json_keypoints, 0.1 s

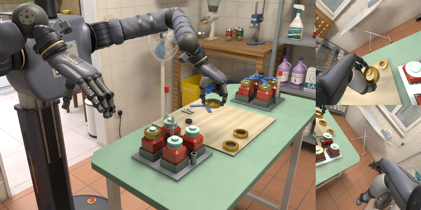R 490 -225 287, 1 0 -100, 94 34 0, 96, tips 15 -12 123, 21 106 124, 4 106 125, -13 107 122, -28 104 102. L 589 251 163, 1 0 -100, -98 -20 -1, 33, tips 15 -13 124, 14 -78 125, 6 -45 63, -10 -42 56, -22 -42 51. Base. Camera 990 -634 557, -54 74 -39, 81 59 -1
{"right": {"points": [488.9, -224.6, 407.2, 435.0, -244.5, 287.0, 544.1, -205.1, 287.5], "thumb": [14.9, -12.0, 123.1], "index": [21.1, 105.6, 124.2], "middle": [3.9, 106.3, 125.3], "ring": [-12.5, 106.7, 121.6], "little": [-28.2, 104.4, 102.2]}, "left": {"points": [588.2, 251.0, 283.3, 562.9, 246.0, 163.1, 614.9, 256.5, 163.4], "thumb": [15.0, -13.2, 124.4], "index": [14.0, -77.6, 125.2], "middle": [6.3, -45.0, 63.1], "ring": [-10.0, -42.4, 56.3], "little": [-21.7, -41.6, 51.3]}, "base": [0.0, 0.0, 0.000]}

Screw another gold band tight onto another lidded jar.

{"right": {"points": [489.1, -224.8, 406.9, 435.2, -244.6, 286.6, 544.3, -205.3, 287.2]}, "left": {"points": [585.1, 199.8, 289.6, 567.6, 191.9, 169.6, 602.5, 206.5, 169.6], "thumb": [16.0, -35.8, 120.4], "index": [17.0, -54.8, 120.3], "middle": [6.3, -44.7, 62.9], "ring": [-10.4, -41.9, 56.7], "little": [-21.0, -40.8, 51.9]}}
